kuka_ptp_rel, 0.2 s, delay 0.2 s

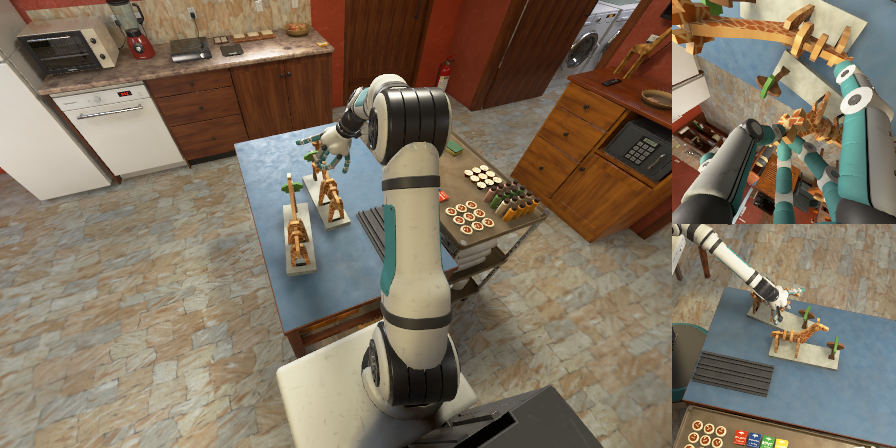R joints 20 38 81 -145 -58 -3, 717 -106 333, 29 41 -87, -82 57 0, 5, tips 0 -10 145, 89 -29 145, 6 9 145, -6 9 145, -97 -31 142. Torso joints 839. Base. Camera 13 155 929, 57 -26 -78, -41 -91 0

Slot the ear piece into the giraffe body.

PTP_REL {A1 -3.84, A2 0.56, A3 -2.28, A4 -2.31, A5 -2.31, A6 -0.23}
GRIP(19.6)
